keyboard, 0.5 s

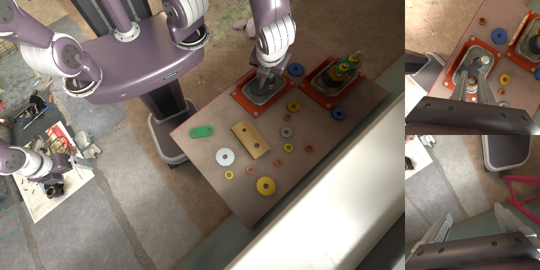R -485 592 89, 0 100 0, 91 0 42, 94. L 168 502 393, 19 93 32, 87 -1 -49, 24. Base. Camera 1453, -8 94 34, 100 8 0

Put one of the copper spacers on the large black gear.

L> f27 x24
